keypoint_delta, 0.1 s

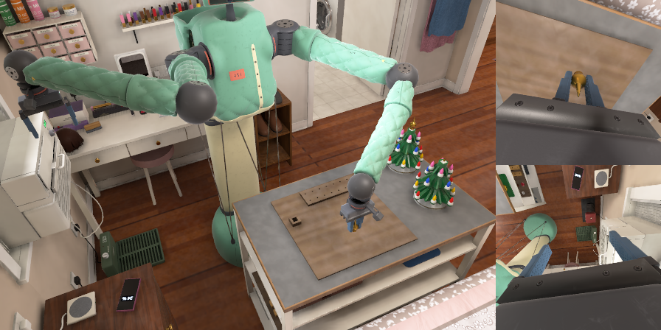R -666 584 931, 0 100 0, -88 0 -47, 110. L 303 1054 843, 0 100 0, -92 0 -38, 25. Base. Camera 1977, -6 65 76, 100 9 0

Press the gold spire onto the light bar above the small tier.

R500500500500500500500499500 L546482527523501510477501491 B500500500
